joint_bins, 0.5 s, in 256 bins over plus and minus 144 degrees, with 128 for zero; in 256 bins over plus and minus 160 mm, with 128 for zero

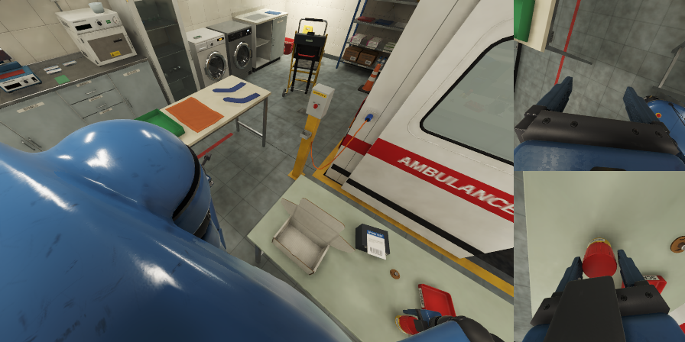R joints 35 7 84 0 -91 -156, 407 -446 57, 0 0 -100, 86 51 0, 66. L joints 60 -9 130 0 -91 127, 273 549 247, 25 44 -86, 18 -90 -41, 94. Torso joints 823. Base. Camera 87 48 920, 46 39 -80, 65 -76 0

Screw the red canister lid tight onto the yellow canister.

128 128 128 128 128 120 123 128 128 128 128 128 128 255 128 128 128 128
